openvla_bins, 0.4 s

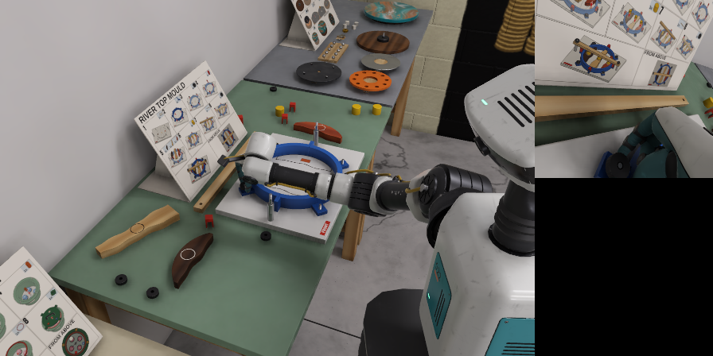R -68 20 1473, 1 79 61, -38 -56 73, 14, tips 15 27 125, 16 66 126, 6 45 69, -10 41 62, -22 40 56. Base. Camera 970, -1 -79 -61

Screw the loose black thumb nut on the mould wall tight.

128 128 128 128 128 128 50 121 114 131 131 142 130 128 128 128 128 128 128 128 128 128 128 128 128
